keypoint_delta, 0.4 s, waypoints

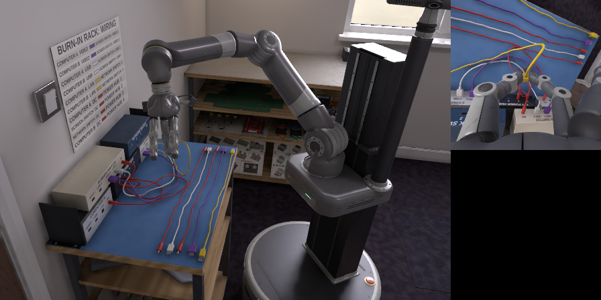R -161 601 990, 11 97 -22, 4 -22 -97, 7, tips 0 -16 175, 30 126 155, 0 14 177, -30 126 155. Base. Camera 756, 1 52 85, 100 -3 0

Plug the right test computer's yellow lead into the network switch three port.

R501517527484475418467468438t500515494i500500500m500476489r500500501 B500500500
